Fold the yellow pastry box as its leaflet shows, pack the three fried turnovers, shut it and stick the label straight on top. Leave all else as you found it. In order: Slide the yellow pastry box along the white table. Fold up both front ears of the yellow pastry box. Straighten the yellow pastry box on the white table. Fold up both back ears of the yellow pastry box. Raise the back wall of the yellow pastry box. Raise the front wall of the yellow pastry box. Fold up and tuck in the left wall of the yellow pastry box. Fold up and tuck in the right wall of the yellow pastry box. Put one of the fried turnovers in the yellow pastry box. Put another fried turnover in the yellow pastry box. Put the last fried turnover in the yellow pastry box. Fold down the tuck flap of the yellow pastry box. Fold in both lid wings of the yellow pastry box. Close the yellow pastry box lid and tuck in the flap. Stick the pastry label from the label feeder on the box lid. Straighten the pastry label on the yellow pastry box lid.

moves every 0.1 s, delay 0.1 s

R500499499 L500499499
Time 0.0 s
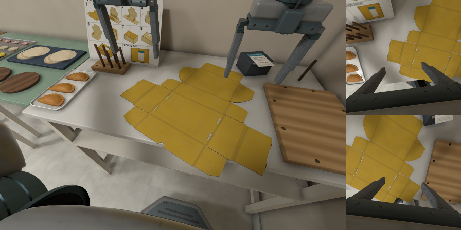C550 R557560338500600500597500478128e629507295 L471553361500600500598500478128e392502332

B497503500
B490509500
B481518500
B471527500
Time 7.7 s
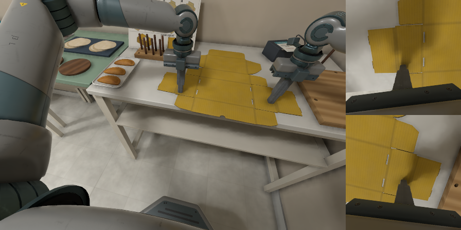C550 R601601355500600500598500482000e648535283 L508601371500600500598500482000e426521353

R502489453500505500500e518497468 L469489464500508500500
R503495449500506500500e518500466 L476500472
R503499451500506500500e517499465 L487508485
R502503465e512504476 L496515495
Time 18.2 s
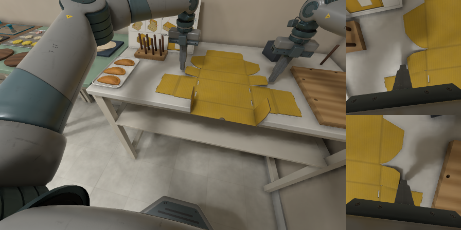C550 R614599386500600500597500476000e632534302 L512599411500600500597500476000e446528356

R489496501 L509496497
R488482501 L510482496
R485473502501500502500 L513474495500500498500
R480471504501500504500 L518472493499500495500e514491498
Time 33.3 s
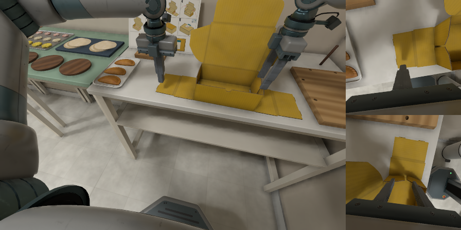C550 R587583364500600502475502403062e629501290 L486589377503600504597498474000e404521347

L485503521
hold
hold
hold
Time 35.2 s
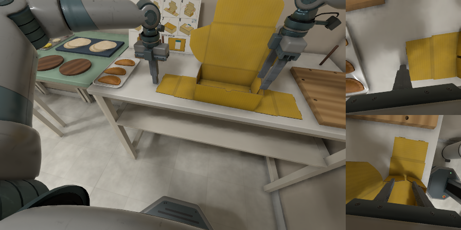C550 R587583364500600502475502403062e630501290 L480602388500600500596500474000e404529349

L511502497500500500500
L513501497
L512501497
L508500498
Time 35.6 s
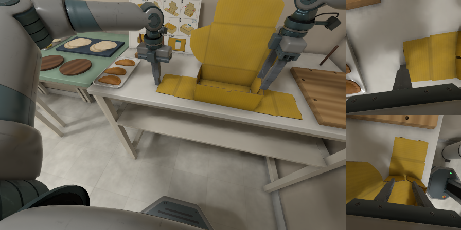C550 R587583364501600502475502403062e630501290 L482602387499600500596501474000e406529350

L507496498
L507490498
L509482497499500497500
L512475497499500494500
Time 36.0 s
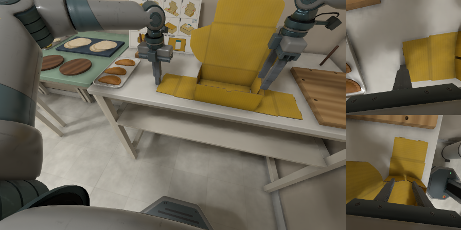C550 R587583364501600501475502403062e630501290 L483601387499600500597501474000e408528350

L517472495498500491500
L521472494497500489500
L526474493497500486500
L528478493496500486500e497501499
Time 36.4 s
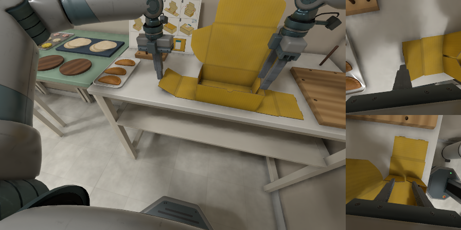C550 R587583364501600501475502403061e630501290 L487592386507600498596493474000e407526349

L528483493497500487500e500501500
L523491494498500491500
L492505503501500501500
L459518511503500510500
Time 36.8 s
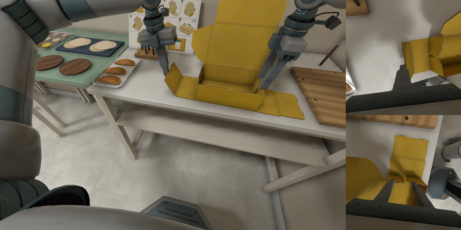C550 R587583364501600502475502403061e629501290 L494587384519598495595480474000e406525349

L453532513504500514500
L467539508503500512500e497508501
L486534503502500509500e505507504
L498524500
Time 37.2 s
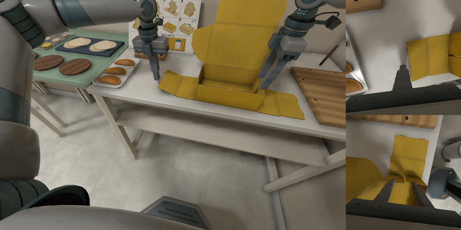C550 R587583364500600502475502403061e630501290 L481597387506600499596494473000e403528348

L506513498501500501500
L510505497500500497500
L511496497498500491500
L511489497496500486500
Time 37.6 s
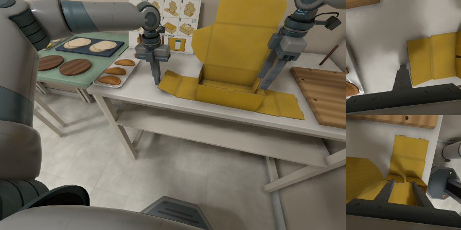C550 R587583364500600502475502403061e629501290 L483602387505600499596495473000e404530349

L512484497495499482500
L513481496494500480500
L517479495494500478500
L520477494494500478510
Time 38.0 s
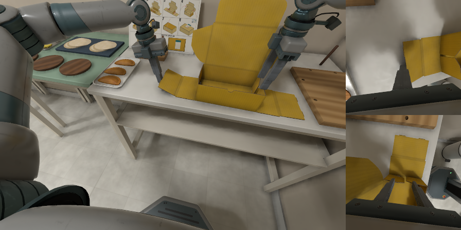C550 R587583364500600502475502403061e630501290 L487597386525597494593474474000e398533347

L524473494494500478500
L528469495494500479536e492509497
L530466496495500482500
L534467496496500485523
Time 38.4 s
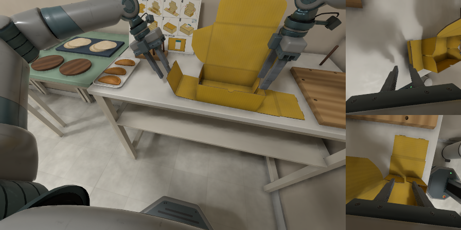C550 R587583364501600502475502403063e630501290 L494588384548587487584450477037e393538345

L541471495497500490500
L547477495498500494516
L552486495500500499500
L554496494501499502504e543488516
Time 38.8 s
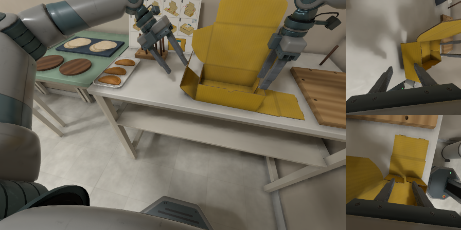C550 R587583364500600501475501403062e630501290 L508578383557580484577440478075e397537348

L554506494e543491515
L551513495501499502500
L545514497501500503500
L539512500502499504494
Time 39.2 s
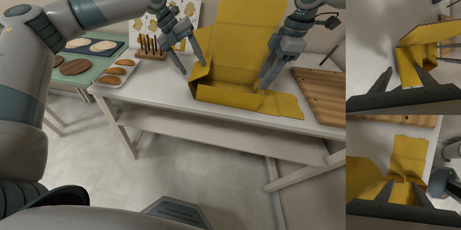C550 R587583364500600502475502403061e629501290 L525580381555582485579443478079e411534353

L530508507508499506500
L523505513515499508494
L515506515524498510500
L509508514530496511494e517465495
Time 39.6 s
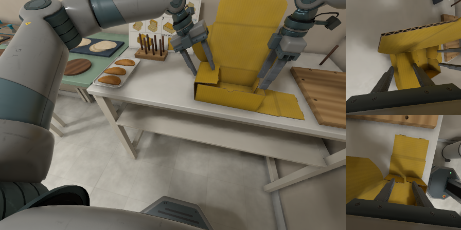C550 R587583364500600502475502403061e629501290 L535583383549587494583451473068e422532355

L504510512533495512500e516463493
L501512513534493511491e518463492
L499513513534492510500e522471494
L498513513533492508490e526479496
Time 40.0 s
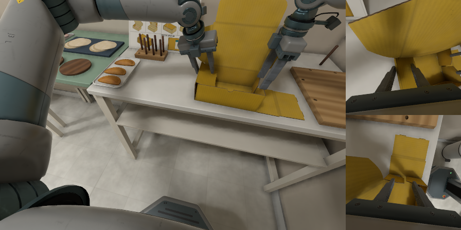C550 R587583364500600502475502403062e629501290 L536586388536588529590475465053e428520353

L496511513533491506500
R500510498 L493514514532490505490
R498506500 L490515515530490504490
R496500501 L491507512527492501480
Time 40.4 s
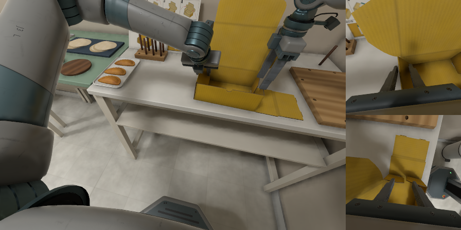C550 R587583364500600501475501403062e629501291 L535590392526573563595493469036e435514353

R495499501 L490502507518495500500
L489501505509497500490
L490500504503498501490
L493498503501499501491
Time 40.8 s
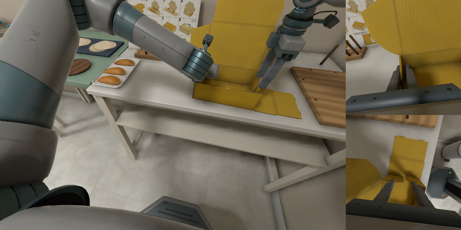C550 R586582364500600500475500403062e628501291 L532591393523559578596499472016e440517353

R499500499 L496497501
L498496500
hold
L499498499500499500495
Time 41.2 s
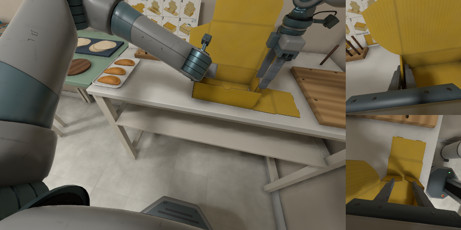C550 R585582364500600500475500403062e628501291 L531590394522559578596500473012e439517353

L499499500500499500504
Le503500500
hold
L500499499
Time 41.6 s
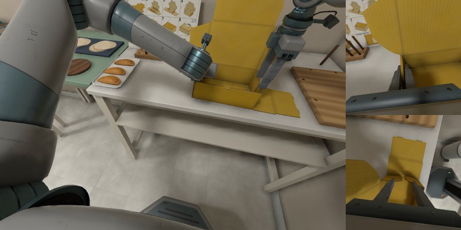C550 R586583364500600500475500403062e628501291 L531590394522559578596500473011e439517353

hold
hold
hold
hold
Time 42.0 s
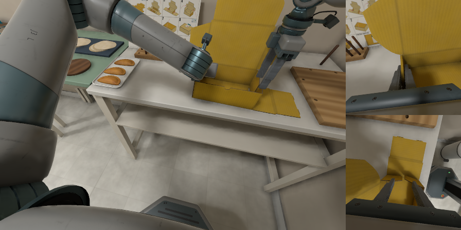C550 R586582364500600500475500403062e628501291 L531590394522559578596500473010e440516353

hold
hold
hold
hold
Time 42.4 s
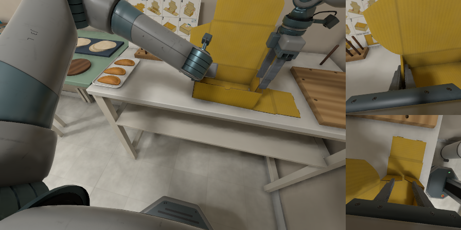C550 R586583364500600500475500403062e628501291 L531590394522559578596500473010e440516353

L498507500
L496514500
L495519500
L495523500e505513504
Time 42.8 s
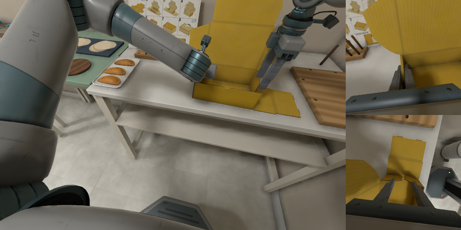C550 R585583364500600500475500403062e628501291 L531591394522558579596499473010e439518354

L495526500498500501508
L495523501499500501500
L496520502
L496516503
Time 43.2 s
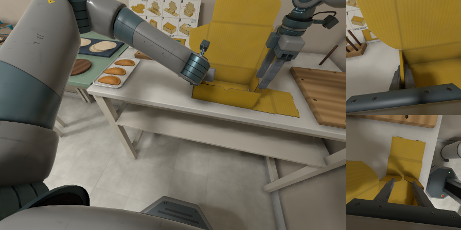C550 R586582364500600500475500403062e628501292 L530596394521562576596500473009e440519355

L497512504506500499507
L497511504506500499500
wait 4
R502483499500497500497
R508469497500492500478
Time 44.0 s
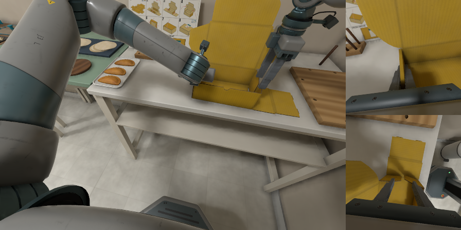C550 R586582364500600500475500403062e628501292 L530597394521563575596499473009e439520355

R525470490500476500500
R543485483500459500483e528509474
R555501479500448500500
R558510478500444500493
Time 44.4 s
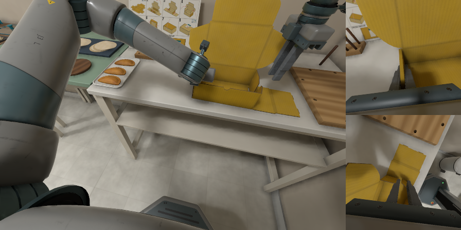C550 R595575360500600500506500400023e633501287 L530597394521563575596499473009e440520355

R555517479500446499500
R552522481500448499493e531529474
R549525484500451499500e526527477
R547527485500452499491e523526478
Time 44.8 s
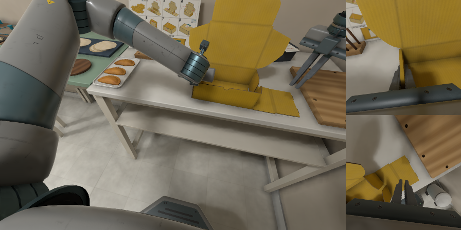C550 R613580354499600501563501422009e645510276 L530597394521563575596500473009e439520355

R545527486500454499500
R542525486500457499500
R530518490500469499500
R516510495500481499500
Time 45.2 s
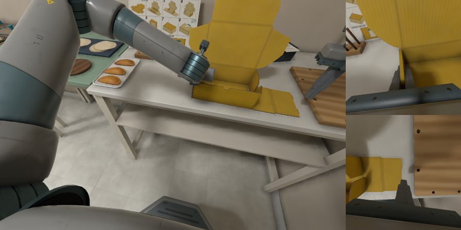C550 R629589349499600500593501464000e653519268 L530597394521563575596500473009e439520355

R506503499
hold
hold
R499500500
hold
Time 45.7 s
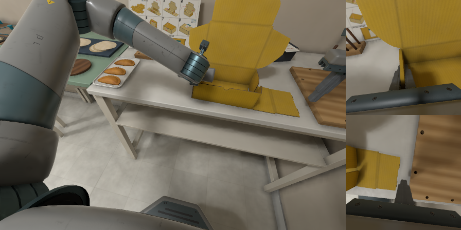C550 R632591348500600501597500474000e655522266 L530597394521563575596499473009e439520355

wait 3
R498499501
hold
hold
R499500501
hold
hold
R497515501
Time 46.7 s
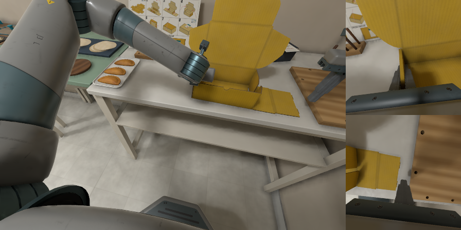C550 R631591348500600501597500474000e654522267 L530597394521563575596499473009e439520355

R496530502500501500500
R496535502e501512506
R496528501
R494516501
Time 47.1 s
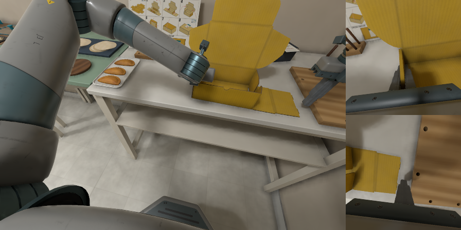C550 R631598349500600500596500474000e655525268 L530597394521563575596499473009e439520355

R491507502
R489502503
R487501504
R489500503
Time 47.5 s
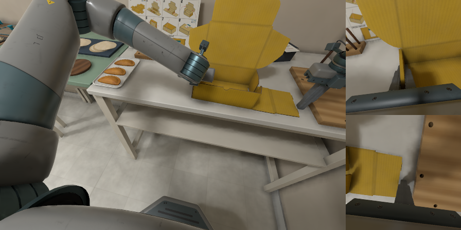C550 R629602349500600501596500473000e654525269 L530597394521563575596499473009e439520355

R492500502
R493495502
R493490502
R491482502500500503500
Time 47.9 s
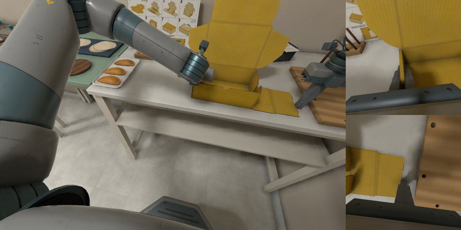C550 R627602350501600500596499473000e654525270 L529597394521563575596500473009e438520355

R488476503501500506500
R483472505502500509500
R479471506503499511500e500494496
R474474507504499513500
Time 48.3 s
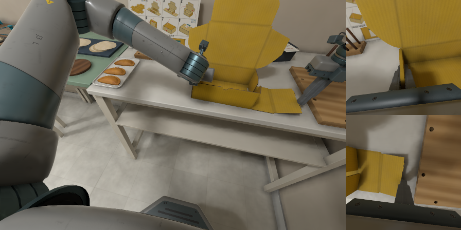C550 R626596350497600501596503473000e654523269 L529597394521563575596500473009e438520355

R470478508504499514500
R468484509504500513500
R475493507 L499510504
R508508498500500499500
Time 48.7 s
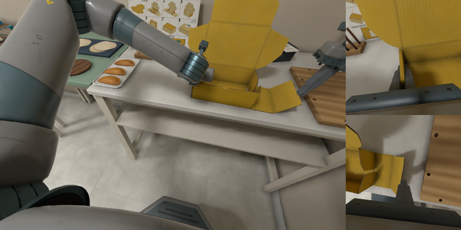C550 R618587352484599505595517473000e654522269 L529597394521563575596500473009e438520355

R542518489497500490500e505504491
R547532487496500487500e505507493
R532538491497500488500e502508501
R512534496498499491500
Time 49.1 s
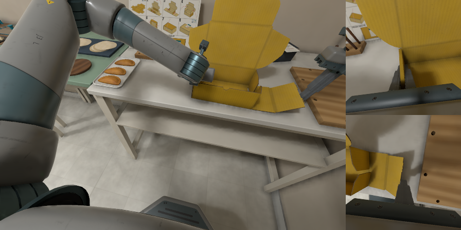C550 R626592350490599503596511473000e655524266 L530597394521563575596500473009e439520355

R501525499
R494513502500500499500
R490505503500500503500
R489496503502500509500
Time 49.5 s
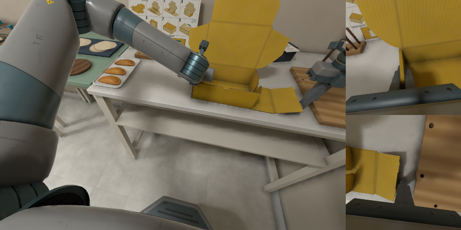C550 R629602349497600501596503474000e655526268 L530597394521563575596500473009e439520355

R489489503504500514500
R488483503505500518500
R486481504506500520500
R482479505506500521500
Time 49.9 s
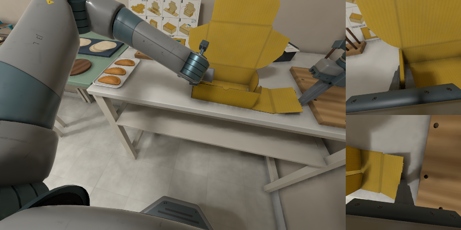C550 R625599350484599504595517474000e657528265 L530597394521563575596500473009e439520355

R479477506506500522510
R477472508506500522500e504507492
R475468509506500521529
R472466512505500518500
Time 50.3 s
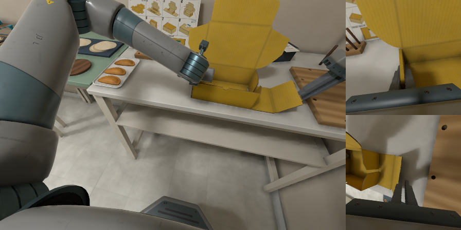C550 R619592352460591511588541476010e659532261 L529597394521563575596500473009e439520355

R469467514504500515523
R463472518503500510500
R458478520502500506516
R453486522501501501500e487488527
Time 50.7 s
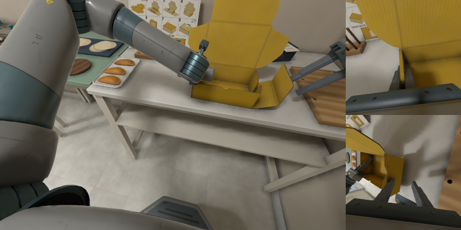C550 R609581356444581515579558479060e659532262 L529597394521563575596500474009e439519355

R450495523499501498504e483485532
R451506523e482489534
R454514522499500498500e483495532
R460515521500500497500e483496530
